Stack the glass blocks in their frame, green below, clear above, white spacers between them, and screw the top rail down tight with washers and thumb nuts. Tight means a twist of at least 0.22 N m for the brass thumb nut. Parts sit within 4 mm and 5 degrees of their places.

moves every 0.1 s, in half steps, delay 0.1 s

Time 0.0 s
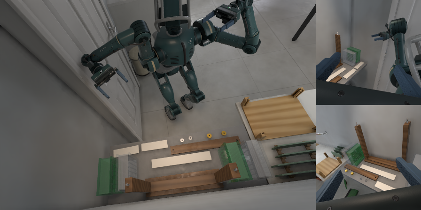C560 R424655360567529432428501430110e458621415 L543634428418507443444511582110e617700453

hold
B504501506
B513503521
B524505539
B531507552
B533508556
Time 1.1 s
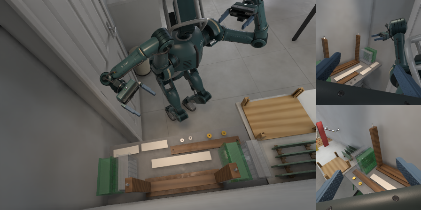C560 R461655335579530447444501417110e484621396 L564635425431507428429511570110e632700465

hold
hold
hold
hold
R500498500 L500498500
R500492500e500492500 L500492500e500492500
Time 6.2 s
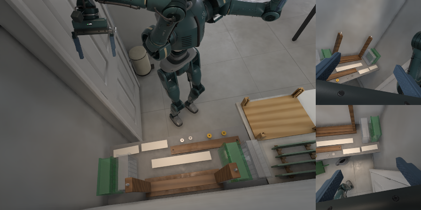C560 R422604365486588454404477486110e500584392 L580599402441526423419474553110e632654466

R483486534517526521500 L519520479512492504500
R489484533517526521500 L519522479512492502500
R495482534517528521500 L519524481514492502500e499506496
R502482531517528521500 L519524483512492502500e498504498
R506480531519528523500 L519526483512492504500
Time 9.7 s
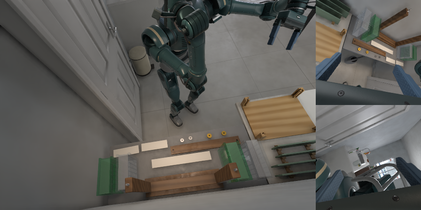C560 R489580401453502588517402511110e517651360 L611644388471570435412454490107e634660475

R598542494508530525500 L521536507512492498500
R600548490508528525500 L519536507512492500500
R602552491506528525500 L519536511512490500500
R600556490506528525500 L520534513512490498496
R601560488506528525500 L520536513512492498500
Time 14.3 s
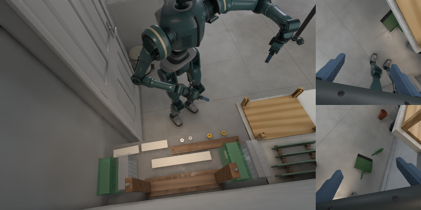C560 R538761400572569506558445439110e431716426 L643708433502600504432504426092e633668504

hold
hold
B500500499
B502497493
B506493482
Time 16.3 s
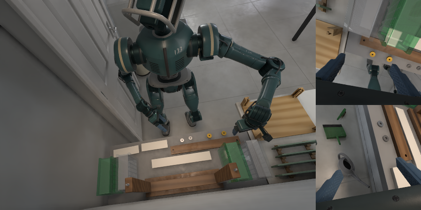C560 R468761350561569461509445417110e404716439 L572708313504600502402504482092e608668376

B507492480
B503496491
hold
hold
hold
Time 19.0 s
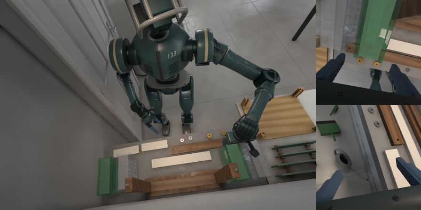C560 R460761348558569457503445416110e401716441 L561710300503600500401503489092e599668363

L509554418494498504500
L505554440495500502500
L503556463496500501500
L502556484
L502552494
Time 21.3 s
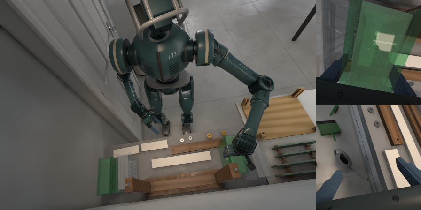C560 R460761348558569457503445416110e401717441 L561725293501600496400501498080e595675360

L462442593499536502500
L451456576500538500500
L438452552498538499500
L420452522499538502500
L407454498499538502500
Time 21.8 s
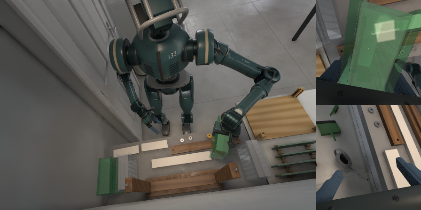C560 R460761348558569457503445416110e401716441 L548716314500600498405501532080e602670368

L400456476497538501500
L399458463497538501500e433502420
L404464459499538502500e434490425
L413472458499538502500e438488437
L432480460497536501500e442490449
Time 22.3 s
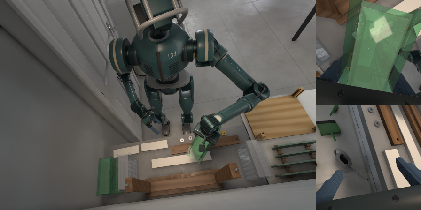C560 R460761348558569457503445416110e401716441 L523710306499600499422500563080e586673349

L442486460498538499500e447492459
L459494460500538500500e456492469
L470500459500538500500e464494476
L481506459498536499500e471492481
L487510461498536499500e475498487
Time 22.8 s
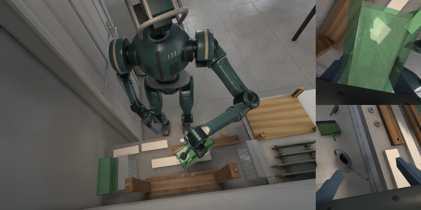C560 R460761348558569457503445416110e401716441 L512712295500600500449500586080e572672339

L489512460499536502500e477496487
L492514459500538500500e475494487
L493512450498536499500e468492484
L494508440498532499500e460490481
L501500428500520500500e453484478
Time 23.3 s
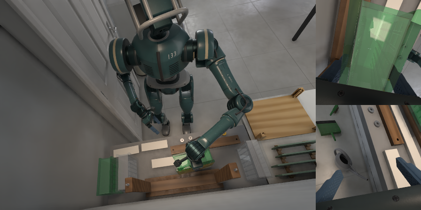C560 R460761348558569457503445416110e401716441 L509720283500600500482500598080e565672336

L507492417498510499500e445476476
L513488419e441474476
L513492430e441476481
L513494458e462480486
L511494483e485490494
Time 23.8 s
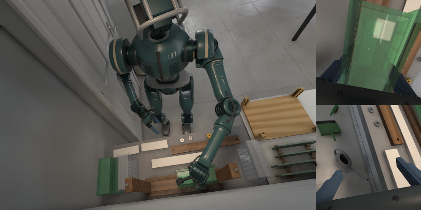C560 R460761348558569457503446416110e401716441 L512724263500600500489500599080e550668330

Le500496500
hold
hold
hold
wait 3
L499476502
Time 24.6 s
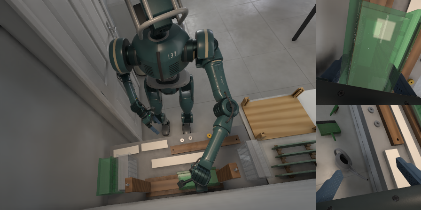C560 R460761348558569457503446416110e401716441 L513725262500600500489500599080e548668330

hold
hold
hold
L503486499499500502500
L506490500
L510494502
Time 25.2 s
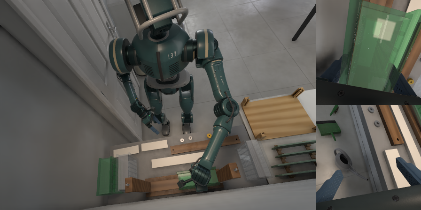C560 R460761348558569457503446416110e401716441 L513725262500600500489500599080e548668330

L508492501
L510488502499500502500
L514484503499500504500
L516484504
L514484503
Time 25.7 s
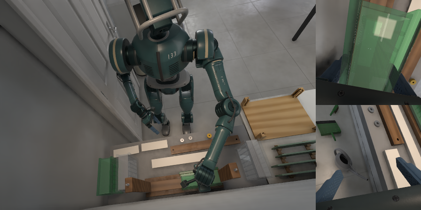C560 R460761348558569457503446416110e401716441 L516727263498600500489500599080e551670331

L508486503
L503486503
hold
L502484501
hold
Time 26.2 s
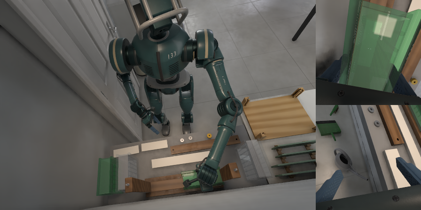C560 R460761348558569457503446416110e401716441 L518728263497600499489500599080e553670331

hold
L501496503498500499514
L501496503498500499513
L502496501500500500500
hold
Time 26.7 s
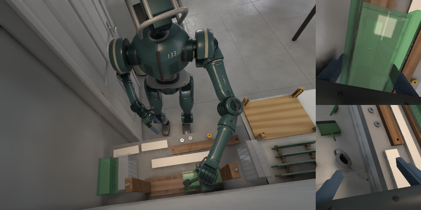C560 R460761348558569457503445416110e401716441 L518726263497600498488502599089e553670331

hold
hold
hold
hold
hold
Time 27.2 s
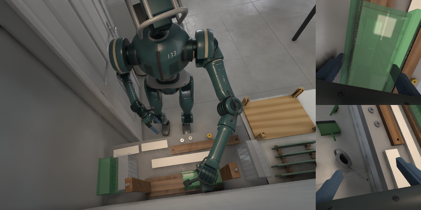C560 R460761348558569457503445416110e401716441 L518727263497600499489501599093e552670331

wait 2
L500502500
L500506500
hold
L500502500
hold
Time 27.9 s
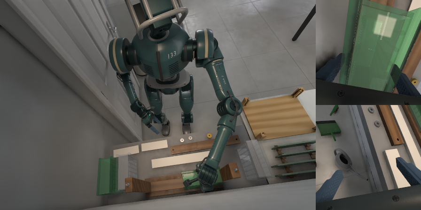C560 R460761348558569457503445416110e401716441 L518728263497600499488501599093e552670331

hold
L500462500
L500424500
L500406506499496502500
L498418516499492504500
L493456538497480508500
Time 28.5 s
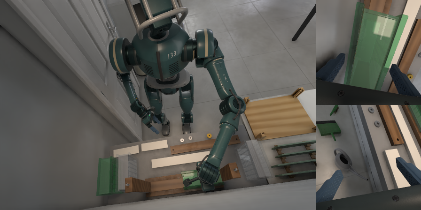C560 R460761348558569457503445416110e401716441 L518715264497600499488501599093e555665330

L489494560496468511503
L486518572497464514500
L485520569497464514500
L482518560495462513500
L485516548495460513500
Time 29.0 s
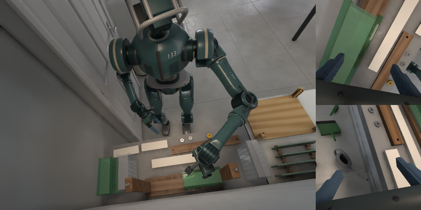C560 R460761348558569457503445416110e401716441 L515712278488599493462502593096e570670338

L485514535496460511500
L485512524495462507500
L483510511496462505500
L485508501496460505500
L484506496494460504500
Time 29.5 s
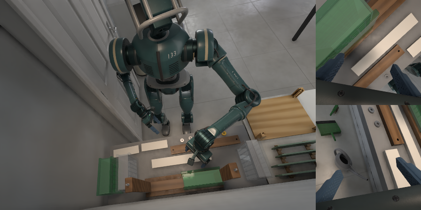C560 R460761348558569457503445416110e401716441 L511716286484597483432502574096e576676343

L483506494495460502503
L483506494495460502500
L487506495495460502500
L488504498495462502500
L488500498495462502500
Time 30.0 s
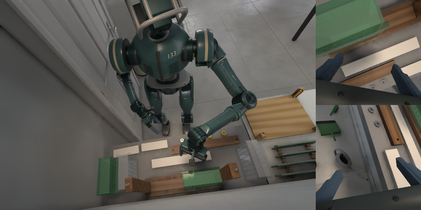C560 R460761348558569457503445416110e401716441 L507717285490596473410503544099e573679343

L490498498495460502500
L492498499495460502500
L494496500495460502500
L496496501496462501500
L497494503496462501500
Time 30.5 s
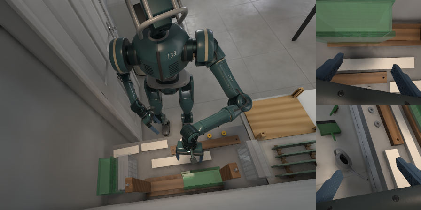C560 R460761348558569457503445416110e401716441 L504717284498594466400501508099e568681341

L499492504496460501500
L501488504496460501500e483490487
L502486505496460499500e490472481
L502486507496460499500e492464480
L503484510496460499500e492460480
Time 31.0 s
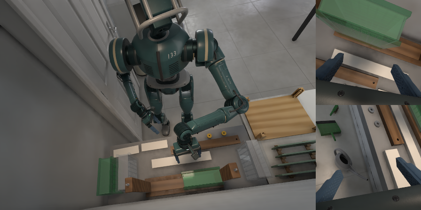C560 R460761348558569457503445416110e401716441 L504714286511593464404501472099e564680338

L503484510496460499500e492458480
L504484508496462499500e490458481
L504486506496468499500e491462484
L502488505496474499500e493470489
L502494505498486499500e496484494
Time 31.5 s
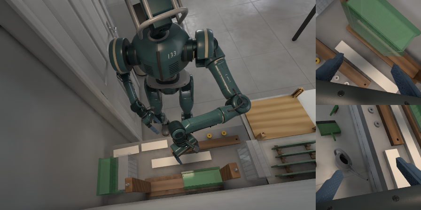C560 R460761348558569457503445416110e401716441 L505710288524591467419500442099e561669333

hold
hold
hold
hold
B500499493
B501497481
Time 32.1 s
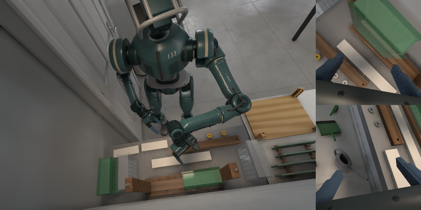C560 R460761348558569457503445416110e401716441 L505710288526591467423500437099e561667333

B503494467
B504492454
B505490442
B505489433
B506488428
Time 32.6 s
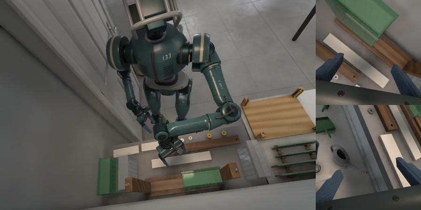C560 R447761350552569450492445417110e401716450 L485710285521591464415500447099e545667321

B506487424
B506487423
B505487424
B505488429
B505489436
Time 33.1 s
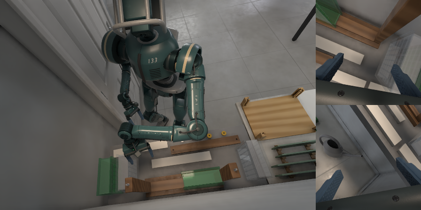C560 R422761360536569437469445422110e406716468 L440710286511591460404500473099e509667305

B504491446
B503493457
B502495469
B502497483
hold
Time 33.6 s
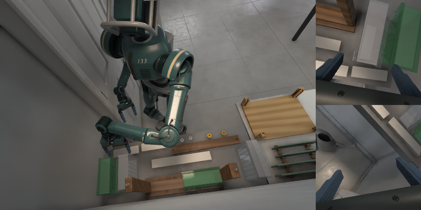C560 R408761370524569432455445429110e411716479 L412710294504591458400500491099e483667300

hold
hold
hold
hold
hold
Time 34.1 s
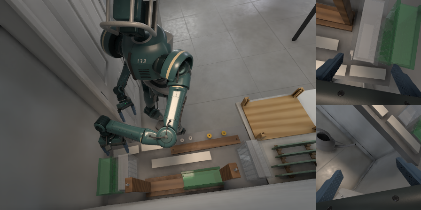C560 R407761370523569432455445429110e411716480 L411710295503591458400500492099e482667300

hold
Le499514504
Le499534511
Le496546516
Le495552520
Le492554525
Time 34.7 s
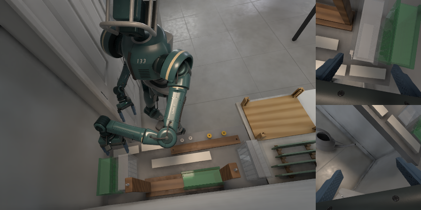C560 R407761370523569432455445429110e411716480 L411710295503591459400499492099e481673302

Le492550525
hold
hold
hold
L508516465e519484487
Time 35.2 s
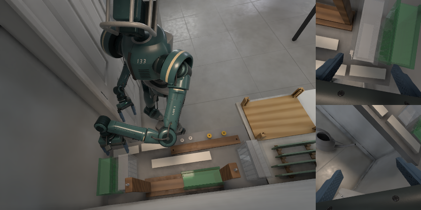C560 R407761370523569432455445430110e411716480 L411710295503591459400500492099e480682306

L515534430500498500500e537466474
L521544414500496500500e540456471
L519544421e530472482
L514542441
L507542461
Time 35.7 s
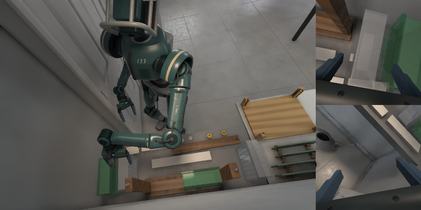C560 R407761370523569432455445429110e411716480 L414718279504591458400500490099e487675301

L503544472
L503544479
L502538483
L503532487
L505532486501498496469
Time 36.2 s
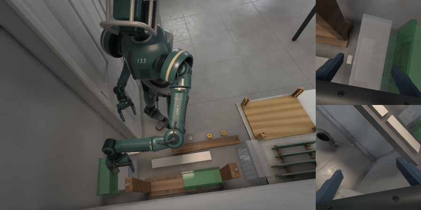C560 R407761370523569431455445430110e411716480 L415727272502591458400498491097e489678302

hold
L500518494500496494500
hold
hold
hold
